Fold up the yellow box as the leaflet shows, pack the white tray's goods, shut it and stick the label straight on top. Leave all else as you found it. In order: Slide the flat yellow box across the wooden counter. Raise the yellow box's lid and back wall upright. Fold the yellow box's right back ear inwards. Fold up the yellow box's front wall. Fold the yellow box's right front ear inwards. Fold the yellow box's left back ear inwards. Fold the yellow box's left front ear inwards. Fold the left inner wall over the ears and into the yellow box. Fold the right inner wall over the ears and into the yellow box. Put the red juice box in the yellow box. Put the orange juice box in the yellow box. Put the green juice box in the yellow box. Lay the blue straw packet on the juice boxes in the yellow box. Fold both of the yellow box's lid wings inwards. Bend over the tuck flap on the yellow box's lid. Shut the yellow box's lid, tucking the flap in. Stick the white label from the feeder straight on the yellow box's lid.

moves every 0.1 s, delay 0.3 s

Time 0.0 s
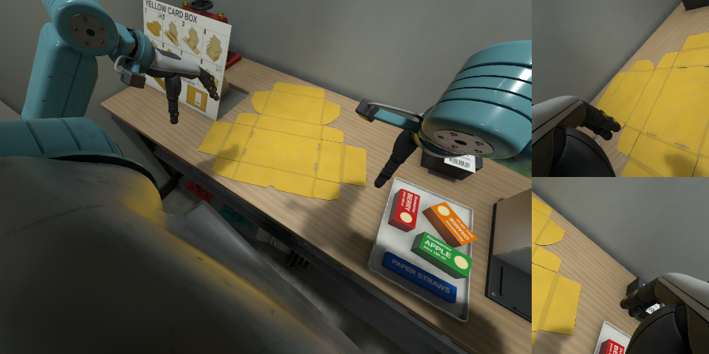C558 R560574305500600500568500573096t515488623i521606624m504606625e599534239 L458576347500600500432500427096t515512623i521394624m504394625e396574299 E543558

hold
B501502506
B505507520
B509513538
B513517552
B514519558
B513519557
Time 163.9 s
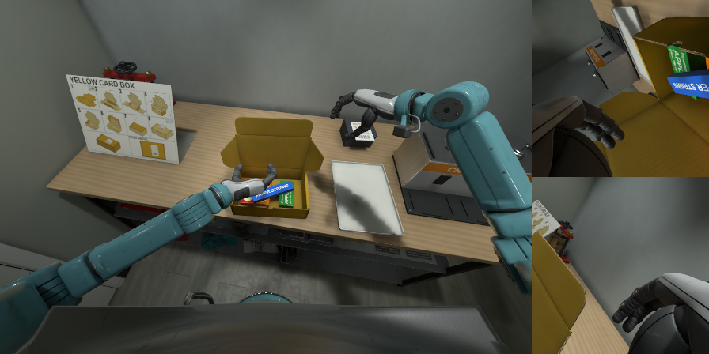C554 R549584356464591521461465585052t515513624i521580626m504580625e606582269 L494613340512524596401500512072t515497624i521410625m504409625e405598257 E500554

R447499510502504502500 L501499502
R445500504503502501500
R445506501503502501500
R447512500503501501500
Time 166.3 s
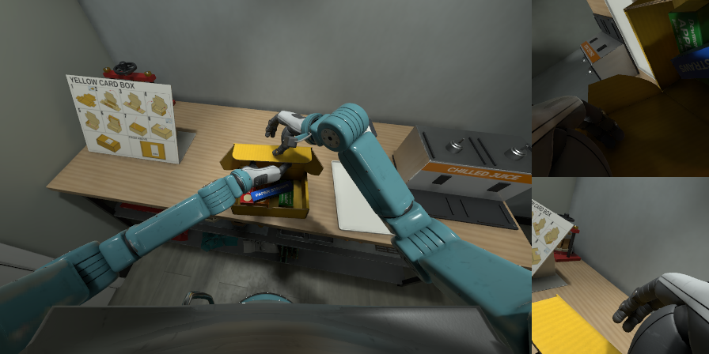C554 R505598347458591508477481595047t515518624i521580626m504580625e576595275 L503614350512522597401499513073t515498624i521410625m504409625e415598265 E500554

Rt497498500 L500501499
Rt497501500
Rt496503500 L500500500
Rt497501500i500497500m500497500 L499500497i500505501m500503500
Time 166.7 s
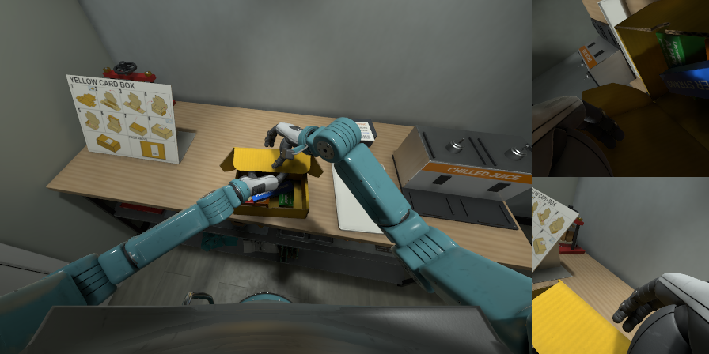C554 R504605346459591506476483596059t517507625i521580626m504580625e576597272 L501619346512521597401499513072t515497625i521410625m504409626e415601260 E500554

R501505503500499500500t498507500i500491500m500492500 L488502481496500499500t500495500i500507501m500508500
R502507504499499499500t498511500i500488500m500488500 L476502466491498498500t500491499i500506500m500505499
R502508506t498511500i500494500m500495500 L468498470481495497500i500504500m500505500
R502509507t498511500i500499500m500495500 L465494482472493496500t500498500i500504500m500504500
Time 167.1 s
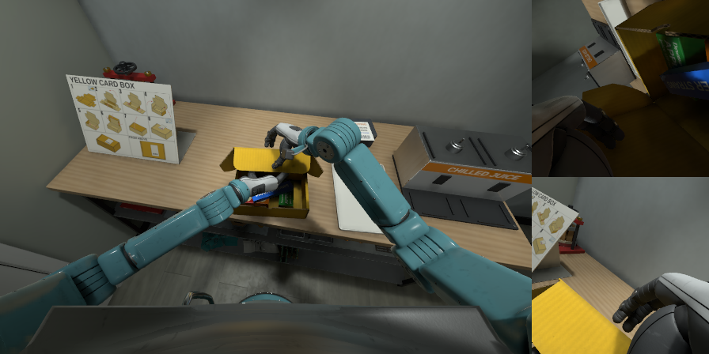C554 R504605346459591506476483596057t517507625i521580626m504580625e576597272 L501619346512522597401499513071t515497625i521411625m504410626e414601260 E500554

R502510508t498511499 L465493490467493496500t500501500i500501500m500501500
R502509508t498512499 L465493492465493496500t500491499i500506499m500503499
R501508507t498505498i499492498m500498499 L465493493465492496500t500499500i500501500m500501500
R502507506t499503499i499491498 L465493494466492496500t500495500i500504500m500503500e476466514
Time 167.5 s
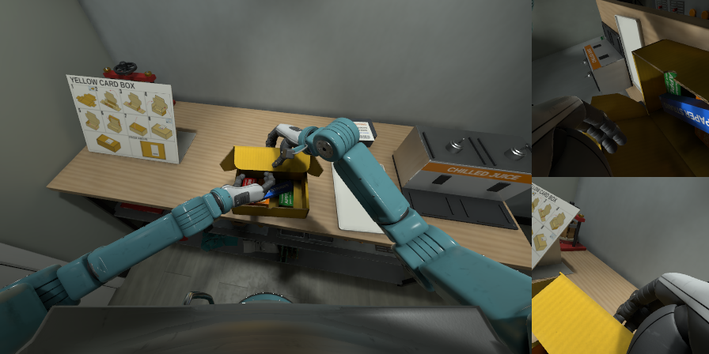C554 R505607348459591505475484596043t517514625i522573626m504571625e576596273 L489619334508545589400506506056t515489624i521418626m504417625e400595256 E500554

Rm500498499 L465493495466492496500t500502500i500498500m500500501e479468511
R502504503i500495500 L464493496466492496500t500501500e483471510
L464493499466491496500
L466493505468490496500
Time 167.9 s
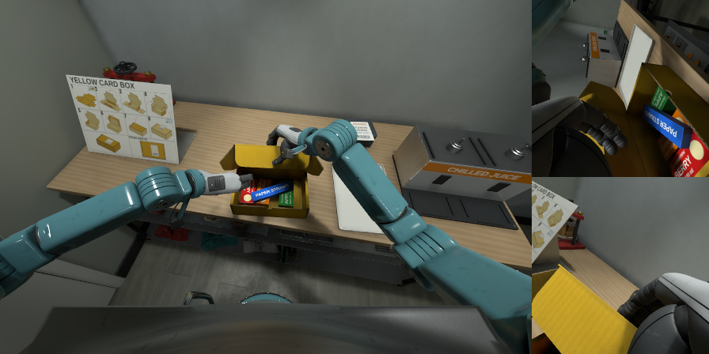C554 R505610350459591505475484596036t517518624i521571625m504568625e576596273 L474618329504582557401511491050t515486624i521421625m504420625e388581263 E500554

L472489523477487497500
L480487541487484500500
L486486552493483503500
L489487551497484504500
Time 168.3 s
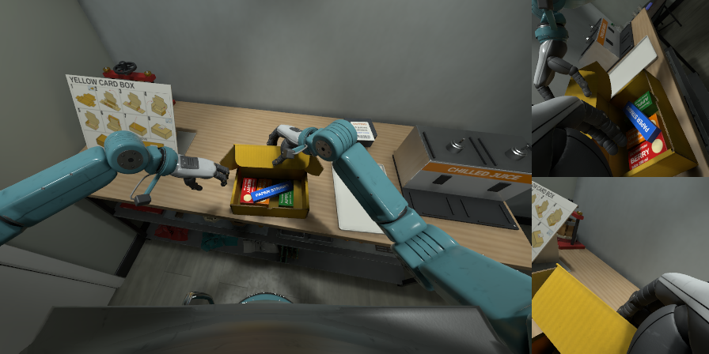C554 R505610350459591505475484596035t517518624i521569626m504567624e576596273 L459616327504599513404508473052t515486624i521420625m504419626e382570267 E500554

L494491532499490503500
L498497512
Rt497504499i500497499m500501500
Rt497507499i500494499m500498500
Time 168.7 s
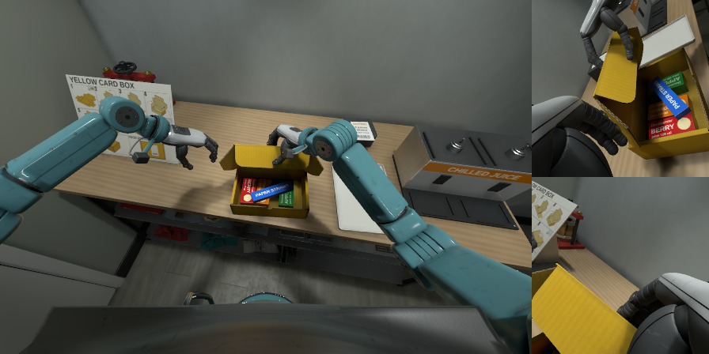C554 R505610350459591505475484596035t518518624i521569626m504567624e576596273 L452610345501600499413501451052t515486624i521420625m504419626e389568277 E500554

hold
hold
hold
R501498502t499505500i500496499m500499500 L503500506501501500500
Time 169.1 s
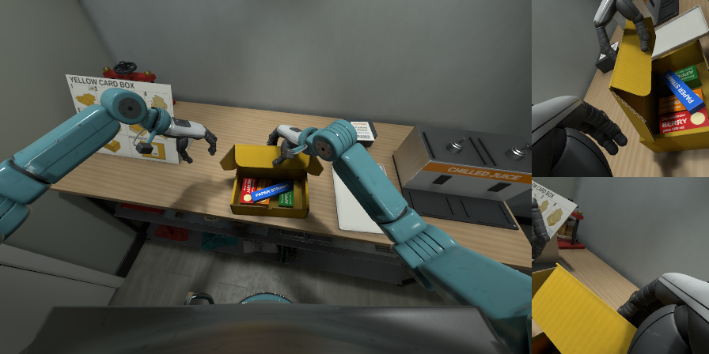C554 R505610350459591505475484596034t517519624i521569625m504567624e576596273 L451609348500600499414500448052t515486624i521420625m504419626e390567279 E500554

R501493503t500501500i500499500m500499500 L505501512501503500500
R501486505t500499500i500501500m500501500 L506501514500504500500
R500479505t500498500i500501500m500502500 L506500514500505499500
R500477504t499499500i500501500m500503500 L506500514500504499500
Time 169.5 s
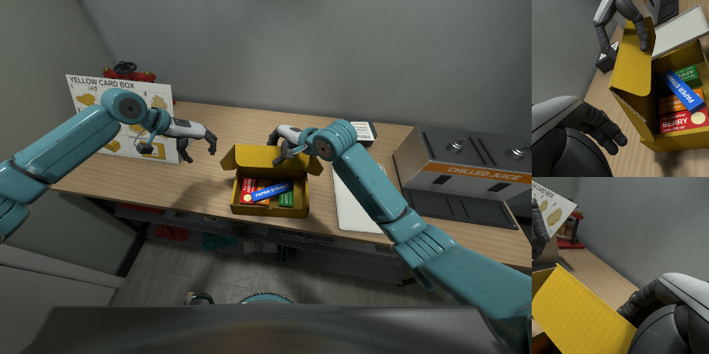C554 R506610350460591505476484596033t517519624i522569626m504566625e576596273 L451609349500600500414500449052t515486624i521420625m504419626e391567280 E500554

R500477504t499499500i500501500m500503500 L506500514500504500500
R500478504t499495499i500508499m500510500 L506501514501504500500
R503479504500498499500t498492499i500509499m500511500 L507501514501504500500
R519487507502489494500t497493500 L507501513500504500500
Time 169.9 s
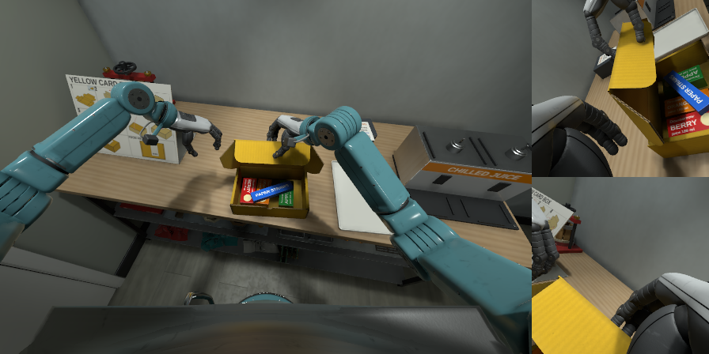C554 R506602352460591505476484596039t518516624i522572626m504568625e575593277 L454609355501600500411501455052t515486624i521420625m504419626e397567285 E500554

R537495509504479489500t498498500i500502500 L507500513500504500500
R546499510504473487500t499503500 L509500513501504500500
R546499510504472487500t500505500 L510500511501503499500
R545499510505472486500 L512500508
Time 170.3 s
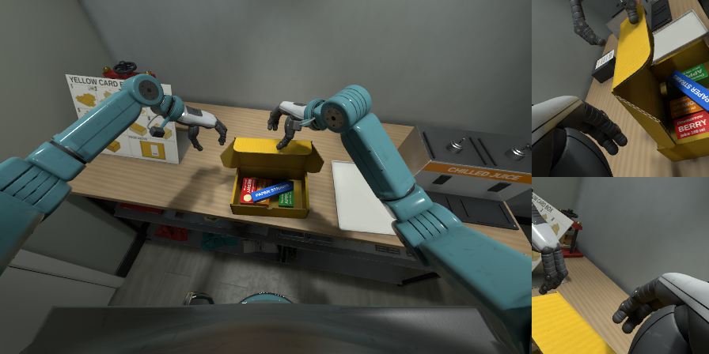C554 R509594354463593504469484594055t516509624i522580625m504579625e577589282 L457610361501600500408501460052t515486624i521420625m504419626e403566290 E500554

R544501509505473486500 L514500505
R539511508504475487500 L515500502
R531522507504479488500 L515500500
R513535504503488492500 L514500499500499501500
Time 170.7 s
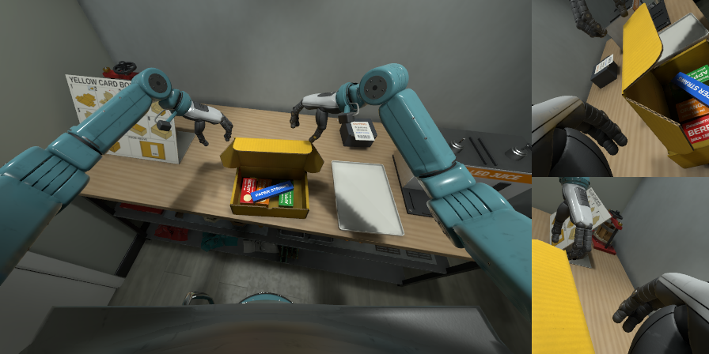C555 R529594358482598499432488573052t515513624i522580625m504580625e589578286 L461610366502600501407502464052t515486624i521420625m504419626e410565294 E500554

R497541502 L514500499
R493529500500500499500 L509500499500499500500
R497511500
hold
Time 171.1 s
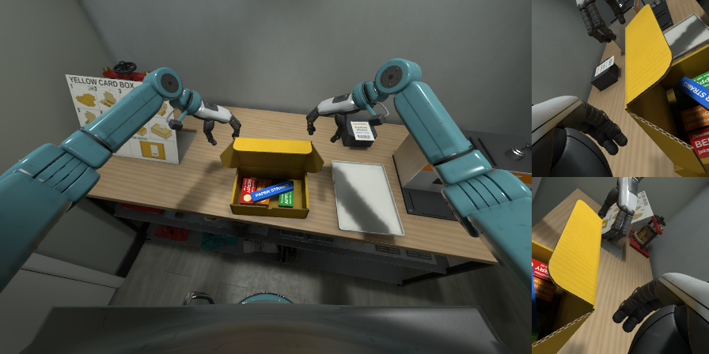C555 R542603361497600501413497550052t515513624i522580625m504580625e592574288 L467610366502600501407502463052t515486624i521420625m504419626e413565295 E500554

L500500500
R499500498501501500500 L501501499501499499500
R496501490503506503500 L503502490503495496500e483507488
R493502481506510507500 L504503480505490493500
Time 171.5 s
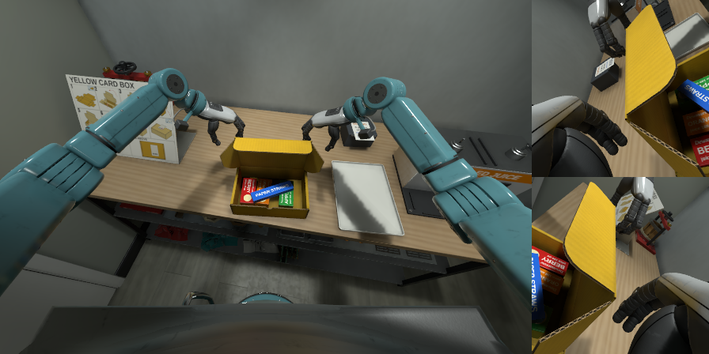C554 R540610361498600501413498549052t515513624i522580625m504580625e590576287 L470610366502600501407502463052t515486624i521420625m504419626e414566296 E500554

R490503474508512509500 L506503473507488490500
R488503474509512509500 L509504472508489489500
R483504477509508509500 L514505475508493490500
R479507479509504508500 L518506477507497491500
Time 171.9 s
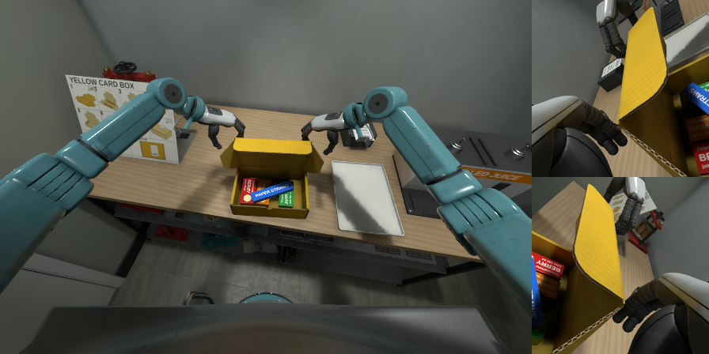C555 R539611357494600506417492556052t515513624i522580625m504580625e593581281 L471611362507600505411508456052t515486624i521420625m504419626e408569291 E500554

R481510480509499508500 L517509478508501491500
R484513479510495508500 L512513477509505490500i501500500
R491516478510491508500 L506516477509509490500
R495518479510488507500 L502519478508512491500t504496500
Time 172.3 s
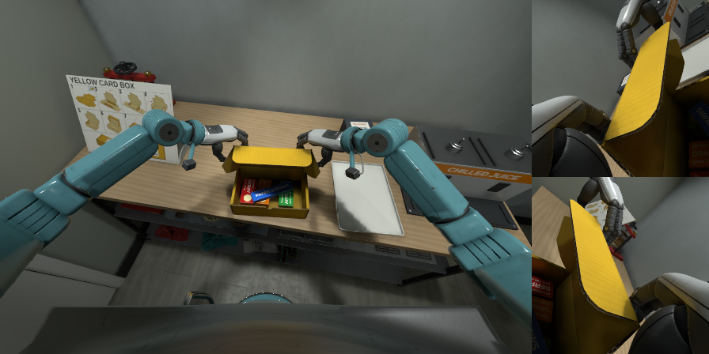C555 R532613348483596521427474563053t515512624i521580625m504580625e597590267 L477613352520596518419526448053t514488624i521419625m504419626e399577279 E500554

R498519482508486505500i500499500 L500520481506514495500t504494500i500504500m500502499
R498520485505484502500t501508500i501493500m500498500 L501520485504516498500t504488500i500509500m500504499
R498520488502482498500t501514499i501488499m500496499 L502518488503517500500t503482499i500513499m500506499
R498520490501482496500t501522497i501482498m500494499 L503516490502517502500t502483498i501513499
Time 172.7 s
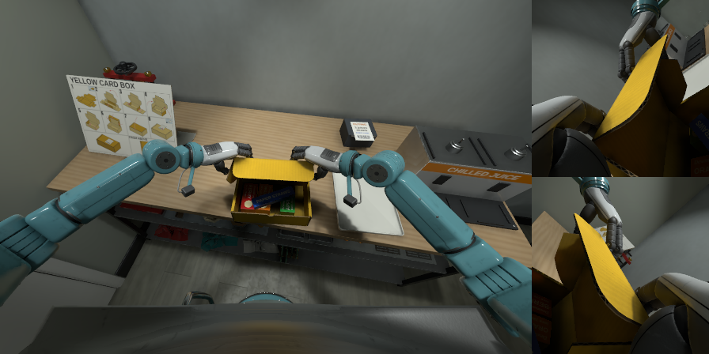C554 R527617340470590532425457550055t514511624i520583625m504580625e601593256 L480617343535590527419544462057t512490624i521417625m504419626e394582270 E500554

R497517492501488497500t500518498i501484499 L503512493501512502500t503487498i501510499m500504499
Rt499511499i501487500m500497500 Lt502494499i501505500m500501500
Rt499504500i502491500m500498501 Lt502499500i501501500
R499511497t499501500 Lt502501501m500498501
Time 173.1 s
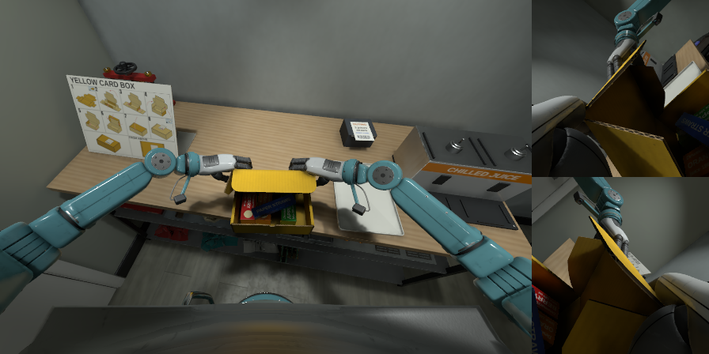C554 R526622335462587529417453530045t517519624i519581625m504576624e604591257 L480623338541588524413546483042t513481624i520423625m504425625e396584269 E500554

R500510498t499498501i502494500 L502503499t502502501i501499501
R501505501499498497500t498497500m500501500 L501499501499499501500t502502500i501499500m500498500
R502500504499499497500t498497500i502495500 L499493504497497503500t502502500i501498500
R502495503497504495500 L499489503495493505500m500499500e490484508
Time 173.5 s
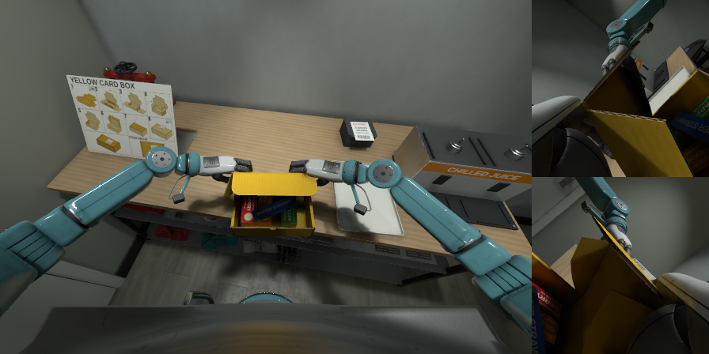C554 R526622335460587529416453527036t517524624i519578625m504573625e604591257 L480624338542588523412546486041t513481624i520425625m504426625e396584270 E500554

R502490501494508494500t497499500i501495500 L499486499494489506500t500502500i500497500m500496500
R501487500493511494500 L499486496494487506500t500503500i500497500
R501487499493511494500t498501500i501496500m500501500 L499487496494487506500t500503500
R501491499496507496500 L500492498495491503500
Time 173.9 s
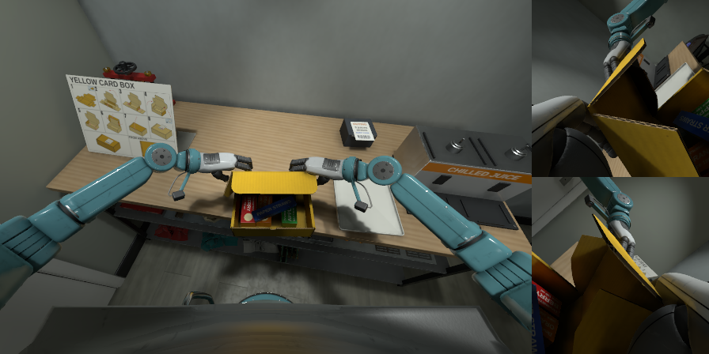C555 R526621335464589527415457531043t517518624i520579626m504574625e604590258 L480621338537590521411541480045t515483624i521423625m504424625e395581271 E500554

Ri500499500 L500497499498496501500t501502500
R500500500 Lt502501501
Rt500502500 Lt502500501
L500500500
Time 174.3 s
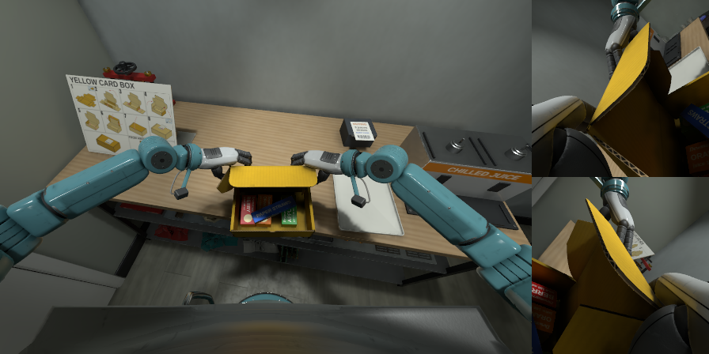C555 R527616335475594523418467546044t516516624i521576626m504575625e605588260 L479616337527594519413532462052t514487624i521420625m504420625e391576273 E500554

R500498500499501499500 L500499499499498501500t502499500
R500494499496506497500 L500494498497494503500t502499500
R500490498493510495500 L499490497494489505500
R500488499492512495500 L499488497493487506500t502498500
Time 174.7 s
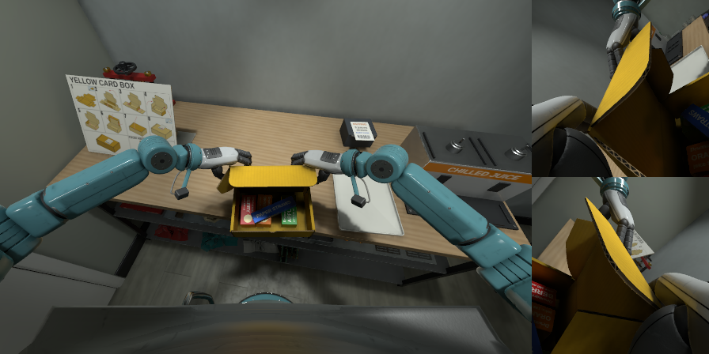C555 R527616335475594523418467546045t515516624i521576626m504575625e605588260 L479616337526595519413532461053t514488625i521420625m504420625e391576273 E500554

R500489500494511495500 L500489497494487505500
R500494500496507497500t500498500i500504500m500504501 L505493498497491503500
Rt500497500i500505500m500505501 L509497499500495500500t503498500
R501499500500500500500t500496500m500505500 L511500499500497499500
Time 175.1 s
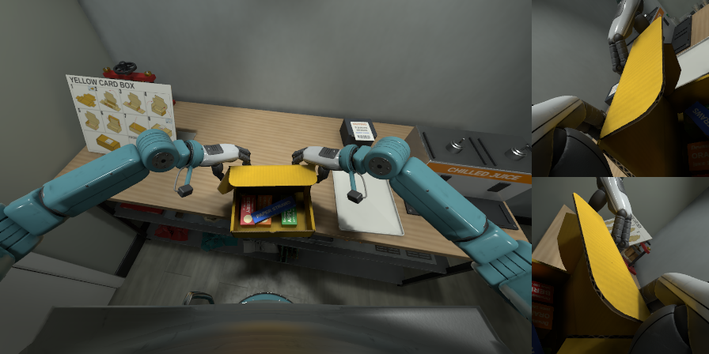C555 R528613334483597517422476558044t515516625i521575626m504575625e604588263 L478613336518597515418523448053t514488625i521420625m504420625e392576274 E500554

Rt501498500 L510500498500498500500t503497499
L507500498500499500500
hold
Rt502502500 L501500500t503496500
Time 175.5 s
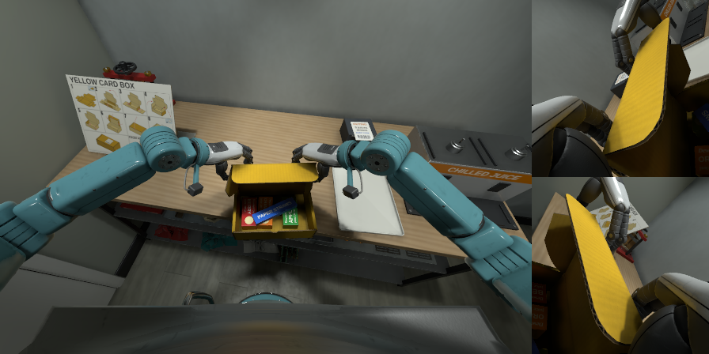C555 R528611334487598515426480564052t514512625i521580626m504579626e603588264 L480611335514598515423520440053t515488625i521420625m504420625e394577275 E500554

Rt502503500
R506500501 L494499501
R526499504t503504500 L474498503t502495500
R545499504 L455498502
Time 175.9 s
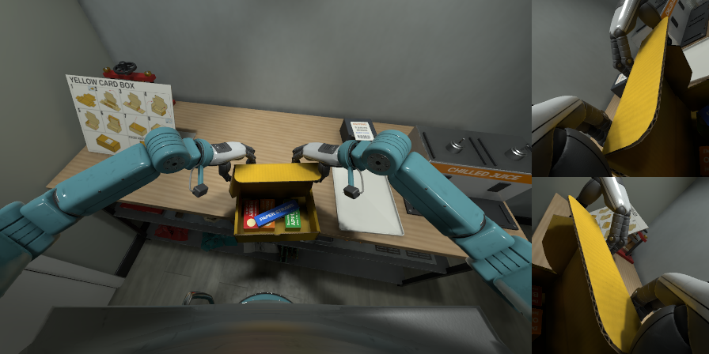C555 R528611334486598515425480563055t514510624i521580626m504581625e603588264 L482611335514598515423520439053t515488624i521420625m504420625e396578276 E500554

R550500497t500501500 L451501492500499500500t499500500
R545504484499500500500 L458505479499498500500t498502500
R534509468498500500500t499499500 L472510463498497500500t498503500
R524513456498500499500 L484513453498496501500
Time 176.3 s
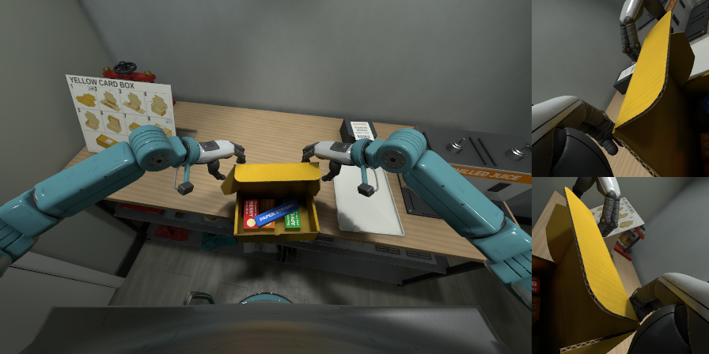C555 R538611335486598515425480563052t516514624i521580626m504581625e609584261 L472611336514598515423520439049t517484624i521420625m504420625e389574271 E500554

R519515451498500499500 L490514448498496501500
R511516453498502500500t499500500 L497515450498494500500
R490519460500508502500e502502466 L515519458500489498500
R469521467503514503500e479538463 L534521468503484497500
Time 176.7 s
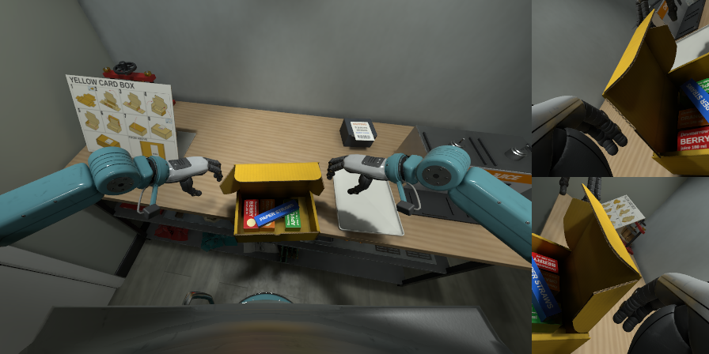C555 R553614323487598514425481564052t516514624i521580626m504581625e622575246 L459614322513598514426519436051t515486624i521420625m504420625e376569257 E500554

R458521474505518504500e456562456 L544520477505481496500
R456521480505519504500 L546520483506481496500
R457525486504516503500 L544525488505485497500e556553475
R460532492503510502500 L541532494503489499500e552539481
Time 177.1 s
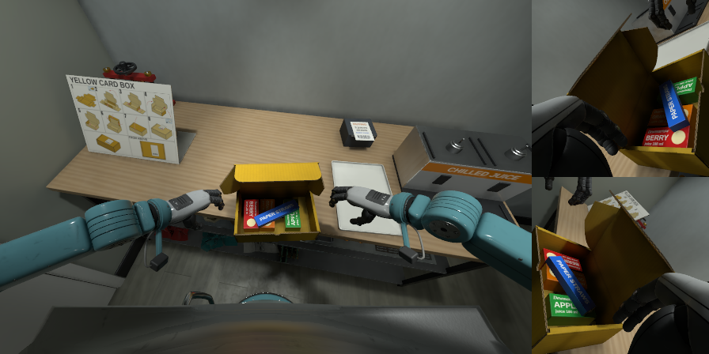C555 R550622306486598516433479571052t515513624i521580626m504581625e624576230 L465622304514598516437521425051t515486624i521420625m504420625e378577245 E500554

R464539500502505501500 L537539502502495500500
R470537506 L530538509
R483523513 L516524516
R494509518 L504508521
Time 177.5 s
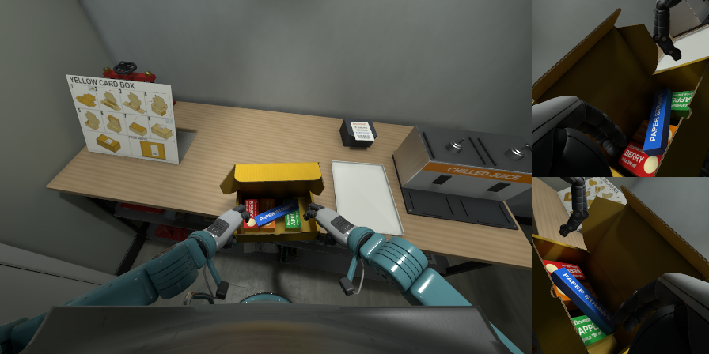C554 R532633300485596525452471583052t515513624i521580626m504581625e598598213 L483633299513596525457528415051t515486624i521420625m504420625e400600234 E500554

R499502520500501500500 L499501523500502499500
R500500520500503500500 L498500524500503500500
R500499521500503500500 L497500524500504500500
R500500521500503500500 L498500524500503500500
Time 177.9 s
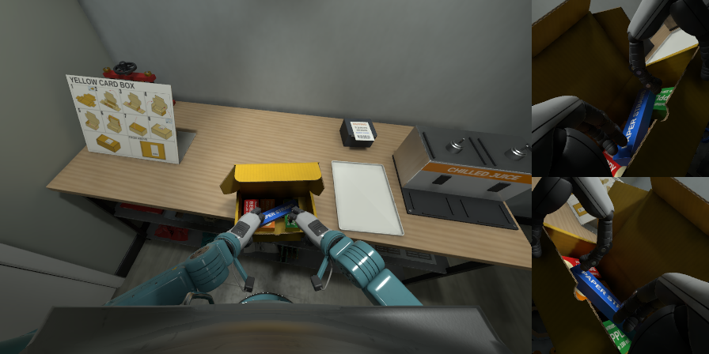C555 R524643305486596526453471583052t515514624i521580626m504581625e587604216 L491643304513596526457529414051t515487624i521420625m504420625e410605236 E500554

R500500520500503500500 L499500524500503500500t499498500
R499500520500503500500 L499500524500503500500
R499500520500503500500 L499500523500503500500e497493522
R499500520500503500500 L499500523501503500500
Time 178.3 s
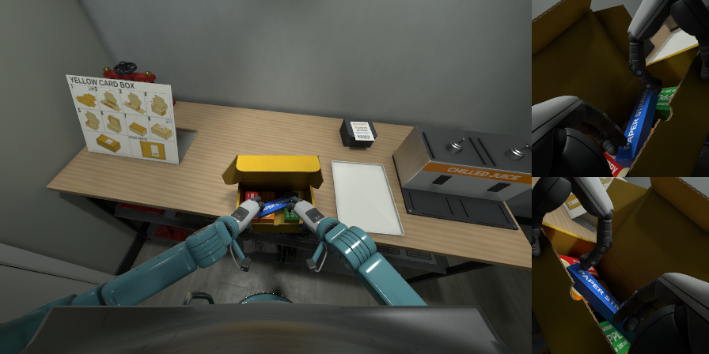C555 R523644313487596526457471585052t515513624i521580626m504581625e584606222 L491644314514596525453529416053t516488624i521420625m504420625e409603245 E500554

R499500520500503500500 L499500523501503500500t499498500
R502495515500503500500 L497496518500503500500
R510482501 L488482504t498497500
R518469489 L479469492
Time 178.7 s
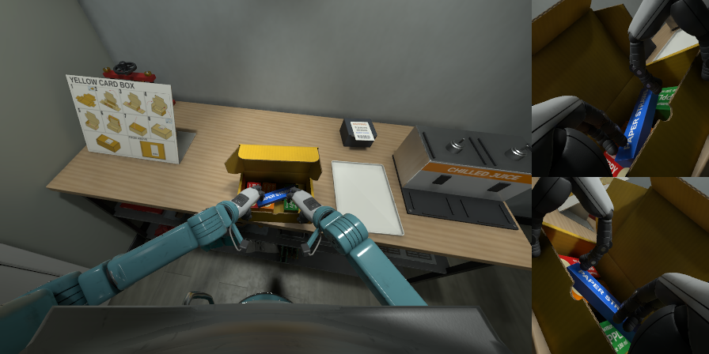C555 R523644322488596526461471587052t515513624i521580626m504581625e580608228 L490643324515596525450529419052t516488624i521420625m504420625e409601254 E500554

R525463487500498499500 L474462491500501500500t499499500
R531463494499495499500 L469463500499504501500t501501500
R537471504497489498500 L464471511497511502500
R542478511495484497500 L460478518495517504500
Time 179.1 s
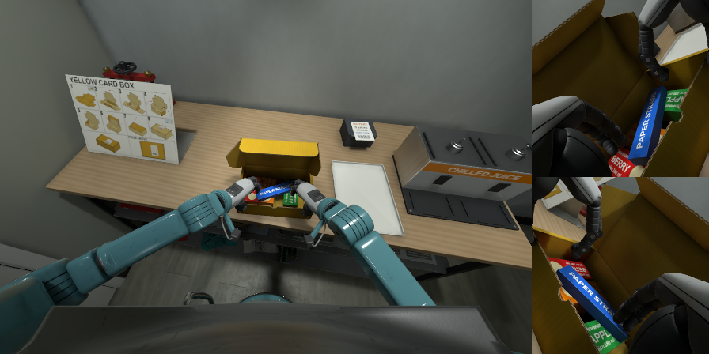C555 R527636323488596527463471588052t515513624i521580626m504581625e582608229 L486636327516596525448529420050t514485624i521420625m504420625e403596257 E500554

R545481513495482497500 L458481521495519504500
R542481516495482497500 L461482523495518504500
R533482524495484497500 L471482530496515504500
R521483534496488497500 L484482538497512503500
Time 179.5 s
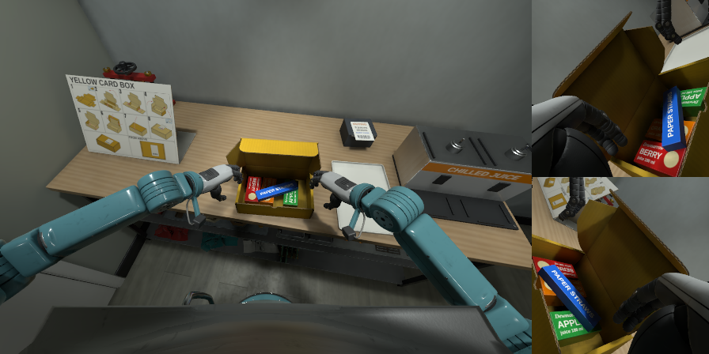C555 R542624323488597521450476583052t515513624i521580626m504581625e603597237 L471624329516597519436525428051t515486624i521420625m504420625e387580263 E500554

R507484542497493498500 L501484543498508502500
R495486546498496499500 L513486545499504502500
R490487548499498499500 L518487545499502502500
R485489544500499498500 L522489540499501502500
